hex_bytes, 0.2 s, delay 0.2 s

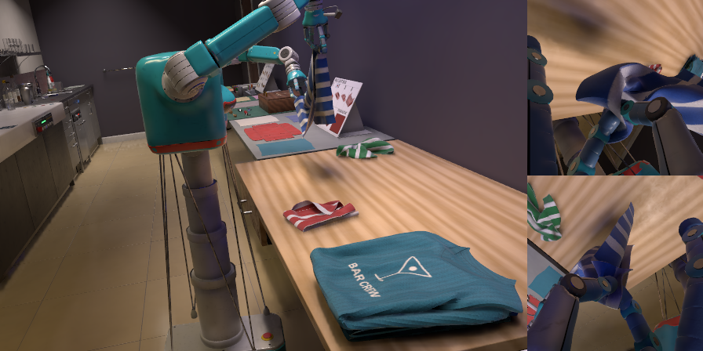R 180 66 1684, 5 99 15, -98 7 -17, 0, tips 0 -6 121, 75 0 122, 0 4 120, -76 0 121. L 129 270 1908, 16 77 -62, 95 -29 -10, 0, tips 0 8 121, 83 0 119, 0 -3 118, -84 0 118. Base. Camera 1357, -3 29 96, 99 11 0

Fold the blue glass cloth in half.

800800800800800800FFF800800800800800800800800800800800800800800800800800800FFF80080880D8008008008007F9812800800800800800800
